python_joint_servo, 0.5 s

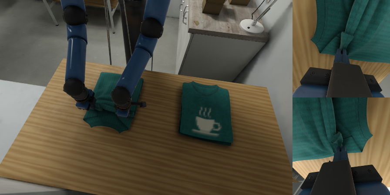R joints -16 25 52 2 -84 -74, 525 -83 46, -12 0 -99, 99 0 -12, 4. L joints -12 24 55 2 -85 -78, 526 111 46, -12 0 -99, -99 -1 12, 4. Torso joints 802. Base. Camera 840 251 787, -50 -7 -86, -19 98 3
right.servo_j([-0.277, 0.440, 0.909, 0.030, -1.464, -1.296])
right.gripper.move(0.004)
left.servo_j([-0.216, 0.414, 0.952, 0.029, -1.480, -1.353])
left.gripper.move(0.004)
torso.move(0.802)
base.move(0.000, 0.000, 0.000)

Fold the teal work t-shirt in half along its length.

right.servo_j([-0.268, 0.483, 0.819, 0.039, -1.431, -1.308])
right.gripper.move(0.000)
left.servo_j([-0.213, 0.456, 0.864, 0.032, -1.444, -1.357])
left.gripper.move(0.000)
